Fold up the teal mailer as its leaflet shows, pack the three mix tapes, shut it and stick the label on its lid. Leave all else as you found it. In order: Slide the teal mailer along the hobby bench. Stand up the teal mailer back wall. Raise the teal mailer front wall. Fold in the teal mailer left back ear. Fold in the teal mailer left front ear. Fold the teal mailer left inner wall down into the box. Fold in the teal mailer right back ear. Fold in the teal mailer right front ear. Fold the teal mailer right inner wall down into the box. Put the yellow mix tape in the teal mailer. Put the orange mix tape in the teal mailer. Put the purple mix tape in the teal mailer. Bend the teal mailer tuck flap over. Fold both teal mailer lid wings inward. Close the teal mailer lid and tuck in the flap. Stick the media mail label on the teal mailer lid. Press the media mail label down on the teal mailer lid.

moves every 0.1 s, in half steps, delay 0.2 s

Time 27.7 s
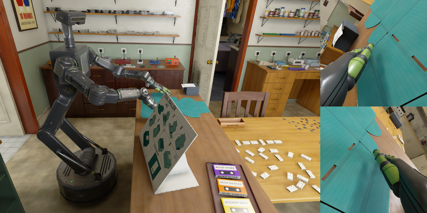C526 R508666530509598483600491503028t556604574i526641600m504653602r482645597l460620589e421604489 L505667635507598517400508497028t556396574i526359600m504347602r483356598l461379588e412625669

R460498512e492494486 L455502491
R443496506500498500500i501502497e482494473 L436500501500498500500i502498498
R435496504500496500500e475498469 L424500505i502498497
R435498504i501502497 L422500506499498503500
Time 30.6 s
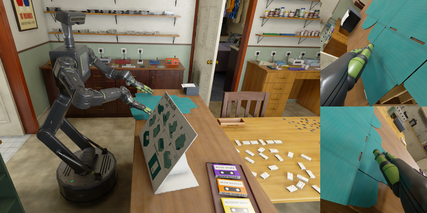C526 R479663533511598484599491513029t556604574i527643597m505653602r482645597l460621588e408601475 L467663634506598518402509485027t555396574i527360601m504347602r483356598l461379587e396635681

R575500489499484498500l500502497e527494521 L509524492502490499500i500497496l500500499
R554508494499488498500e524496521 L502532499
R530520496499492498500 L497526502l500500499
R512530500 L497512502l499497496
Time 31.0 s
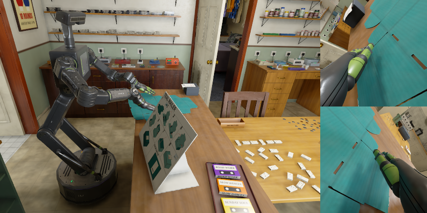C526 R496663530512598485596492525029t556604574i527643597m505653602r482645597l460620588e414600479 L471667631503598519404508473027t555396574i527360601m504347602r483356598l461380588e398637675

R501530502 L497508502499500503500i501498498
hold
Li502499498m501500500
L498504504i502500498m501501501
